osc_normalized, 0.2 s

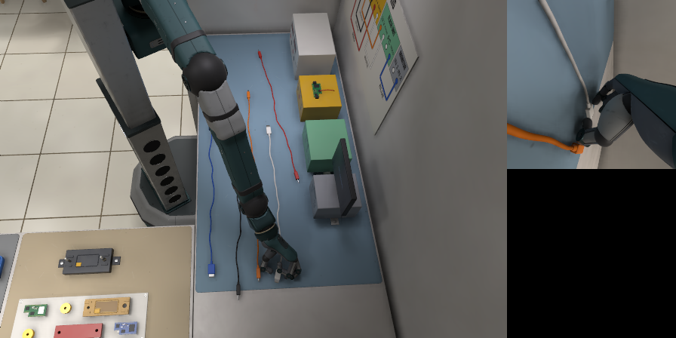R 16 -731 2, -53 -46 -71, 66 -75 0, 19, tips 17 24 106, 17 71 107, 6 44 70. Base. Camera -171 -873 1076, 26 39 -88, 85 -53 1

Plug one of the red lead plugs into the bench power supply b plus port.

[0.070, 0.141, 0.138, 0.017, -0.060, -0.022, 0.70, 0.000, 0.018, -0.003, 0.002, -0.030, -0.004, 0.000, -0.002, -0.005, 0.000, 0.000, 0.000]
